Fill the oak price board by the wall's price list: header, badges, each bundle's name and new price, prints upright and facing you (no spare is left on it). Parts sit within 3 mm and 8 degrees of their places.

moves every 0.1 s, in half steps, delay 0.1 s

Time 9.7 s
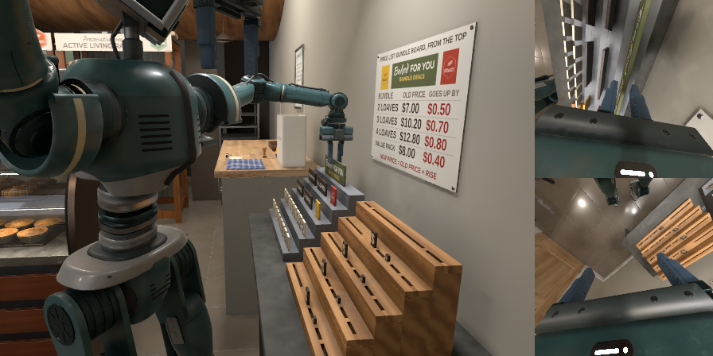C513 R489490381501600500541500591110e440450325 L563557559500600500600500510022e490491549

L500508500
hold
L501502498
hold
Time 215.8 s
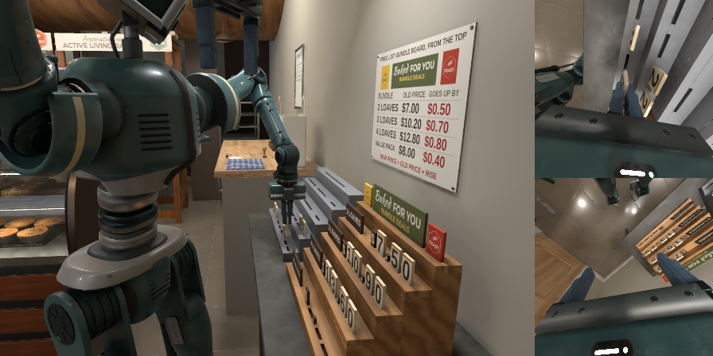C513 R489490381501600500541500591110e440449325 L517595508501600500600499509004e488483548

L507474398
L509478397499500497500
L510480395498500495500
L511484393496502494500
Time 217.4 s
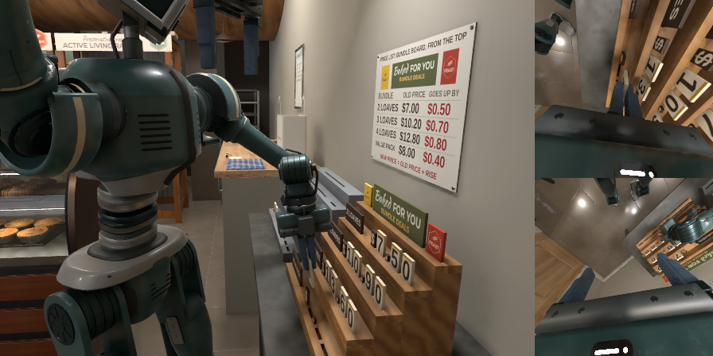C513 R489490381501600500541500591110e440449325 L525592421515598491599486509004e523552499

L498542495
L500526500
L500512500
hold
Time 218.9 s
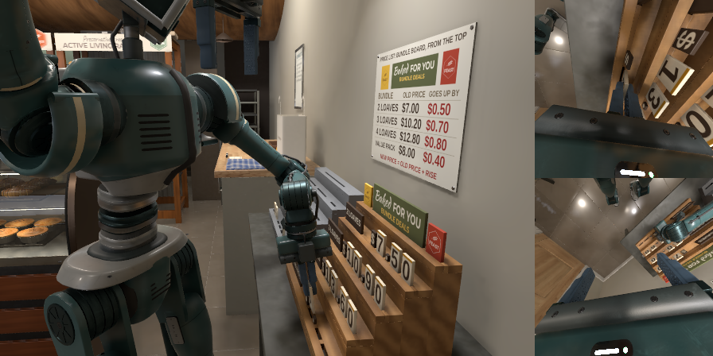C513 R489490381501600500541500591110e440450325 L525604418515598490599486509004e520556499

L498508499
L493506502
L490504503
L496504505502500505500
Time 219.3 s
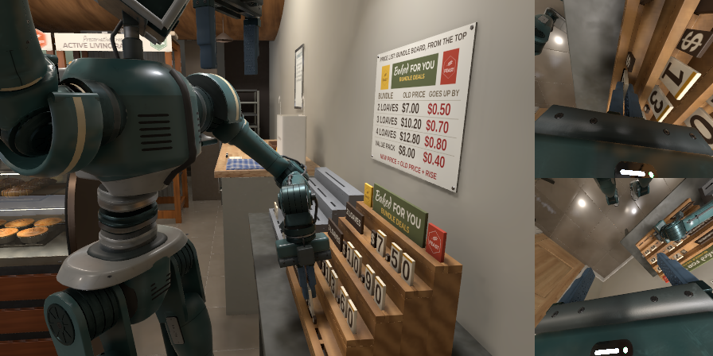C513 R489490381501600500541500591110e440450325 L524606419515598490599486509004e520556499

L500506506502500511500
L500508504505500515500
L501510503508500514500
L503512499510500512500
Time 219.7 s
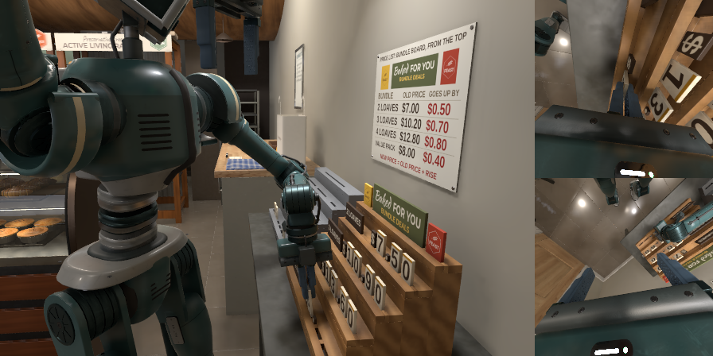C513 R489490381501600500541500591110e440449325 L525606419510599491599490508004e520556499

L501510498510498512500
L501508498509500510500
L501508498506500507500
L501510498504500506500
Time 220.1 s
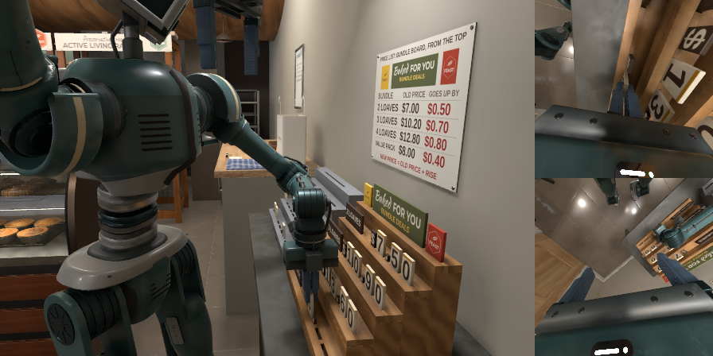C513 R489490381501600500541500591110e440450325 L526608418503600497600498509004e521556495

L501508498
hold
hold
L500500500500500500517
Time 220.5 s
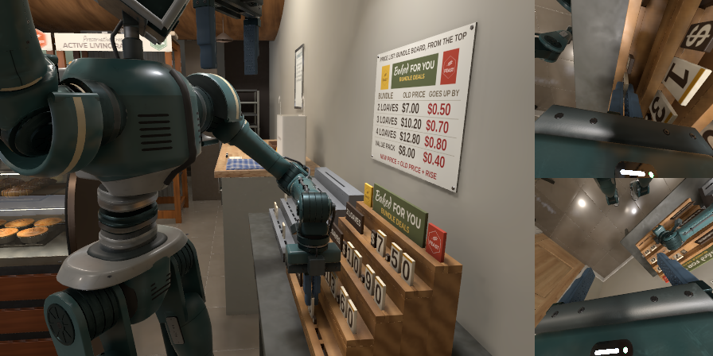C513 R489490381501600500541500591110e440450325 L526610418500600500600500509004e521557493

hold
hold
hold
L500498500
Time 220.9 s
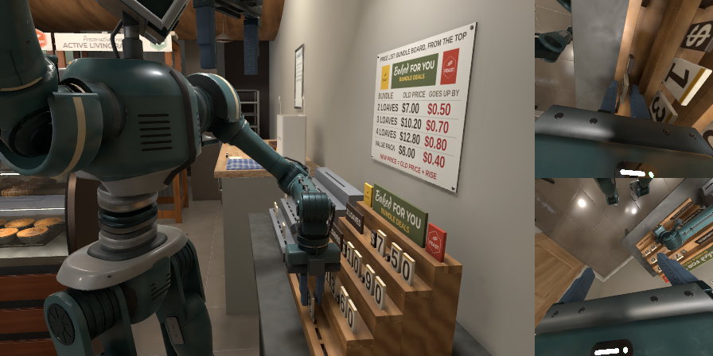C513 R489490381501600500541500591110e440450325 L526610418500600500600500509021e521557493

L501488503
L501476509
L498466527
L496462550
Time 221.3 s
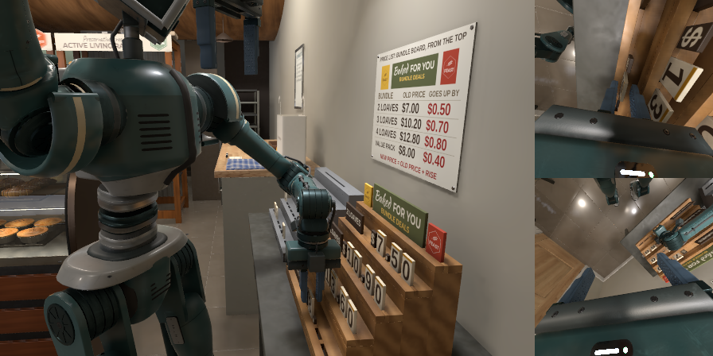C513 R489490381501600500541500591110e440450325 L526607419500600499600500509021e522556494

L492470578
L490484599
L490490610
L490492612
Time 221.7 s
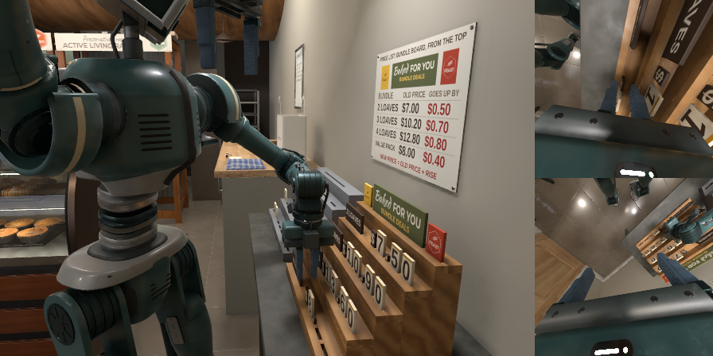C513 R489490381501600500541500591110e440450325 L524601434500600499600500509021e520550509

L489492613
L490492612
L489494613
L489494613
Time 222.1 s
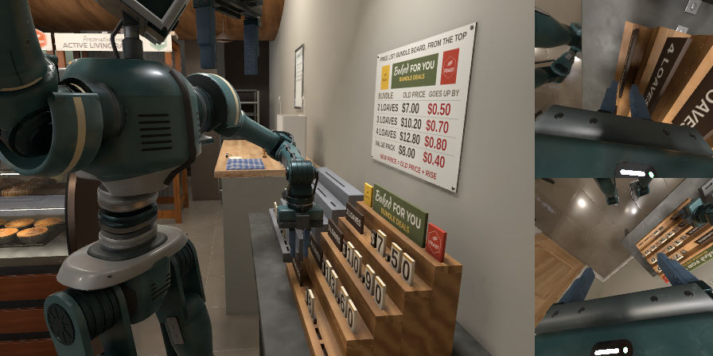C513 R489490381501600500541500591110e440450325 L522599459500600499600500509021e511534533

L489494613
L490494612
L490496612
L491496614e451382511
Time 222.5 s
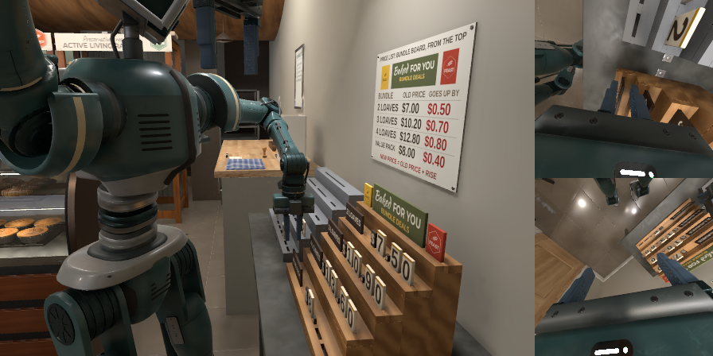C513 R489490381501600500541500591110e440450325 L520598483500600499600500509021e500507546

L491496614
L491498612
L489500613
L491498614
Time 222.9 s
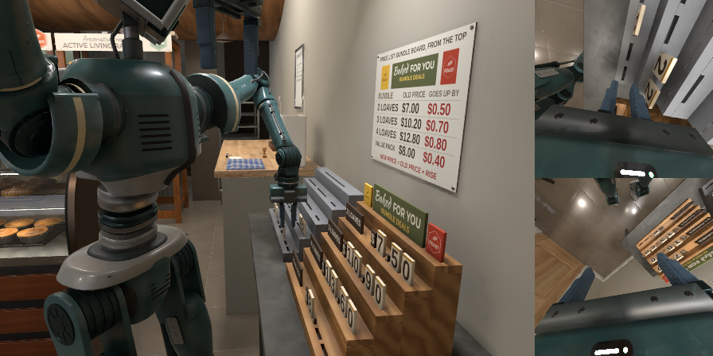C513 R489490381501600500541500591110e440450325 L517597508500600499600500509021e491484547

L491498614
L490500612e484470492
L490502612e475490503
L490502612e465506512
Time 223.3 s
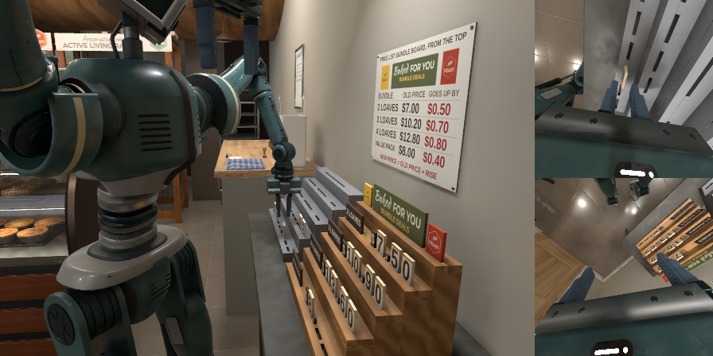C513 R489490381501600500541500591110e440450325 L515597532500600500600500509021e487473544

L490502612500500500500e457516518
L490502612
L490504612
L490504612
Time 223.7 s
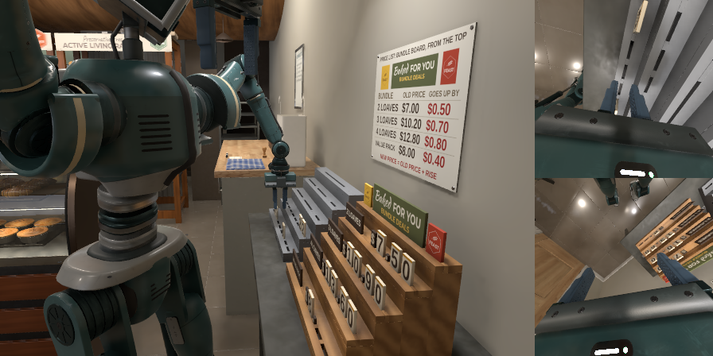C513 R489490381501600500541500591110e440450325 L513597557500600500600500510021e478476548

L490504610
L491506602
L493510587
L495512569
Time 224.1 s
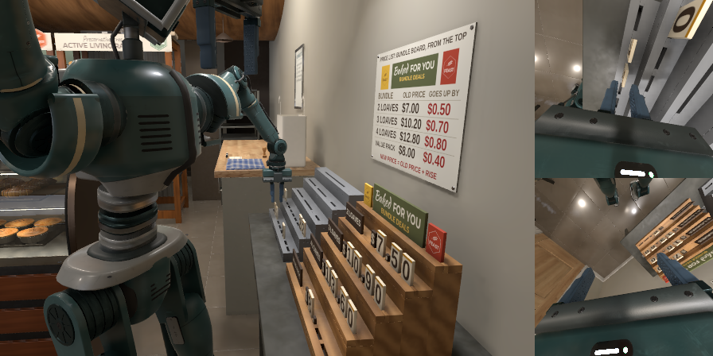C513 R489490381501600500541500591110e440450325 L510598580500600500600500509021e472485552

L498510544
L499508525
L498504510501500498500
L499502504
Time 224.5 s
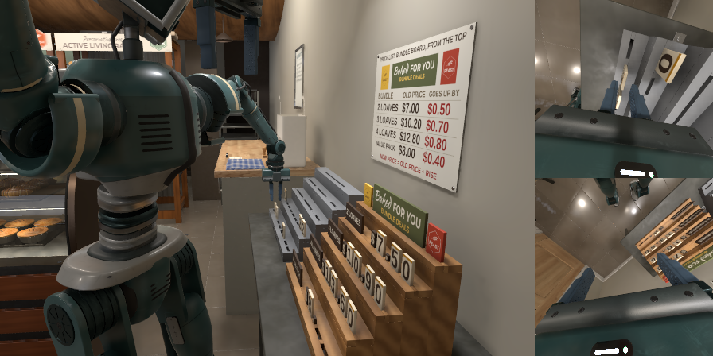C513 R489490381501600500541500591110e440450325 L510600591500600500600500509021e473492553

hold
hold
hold
L500510500
L499522502501500503500
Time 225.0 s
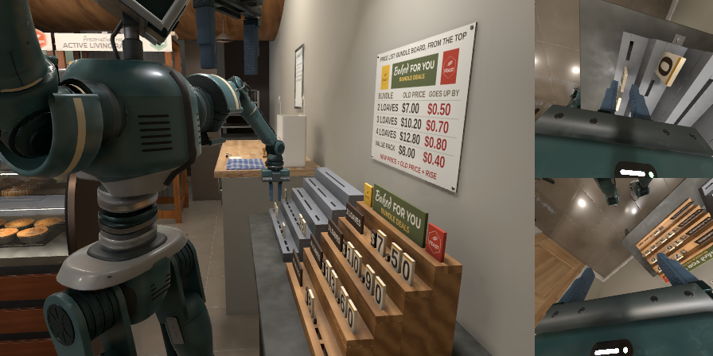C513 R489490381501600500541500591110e440450325 L509601591501600500600499509021e473492553

L499532502
L500534500
L500526500
L500516500500500500478
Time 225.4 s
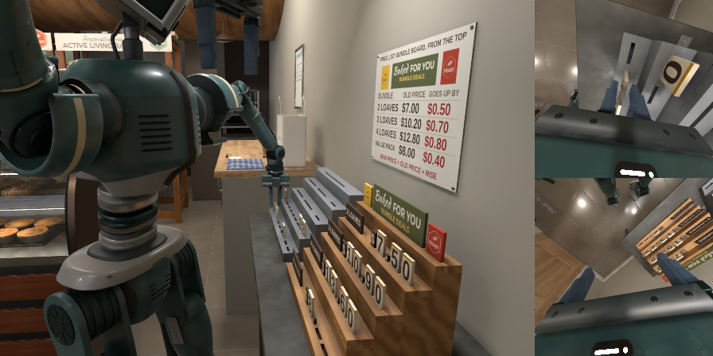C513 R489490381501600500541500591110e440450325 L509607591499600500600501509021e476496553

L500508500
L502506501
L500504500
hold
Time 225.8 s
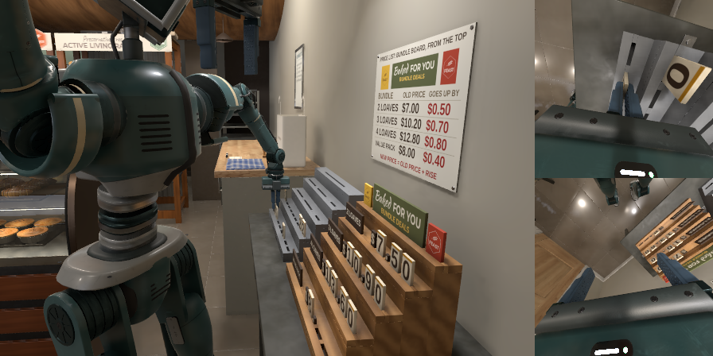C513 R489490381501600500541500591110e440450325 L509609592500600500600500509005e477498553

hold
L498492499
L498478499
L500452500
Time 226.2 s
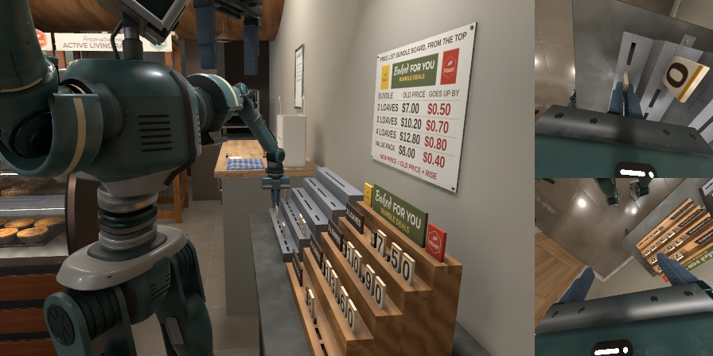C513 R490490381501600500541500591110e440450325 L509608591499600500600501509004e476498553

L501430498e474450494
L502428484e476442491
L506436466
L513454439
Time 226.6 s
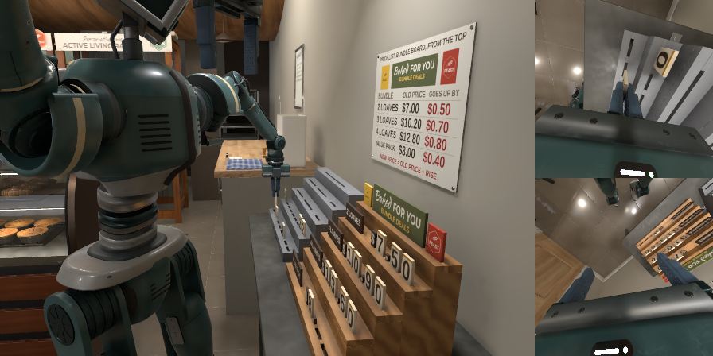C513 R489490381501600500541500591110e440450325 L510594589499600501600500509004e472488552

L518470415
L519478398
L520482392
L518484391e524454477
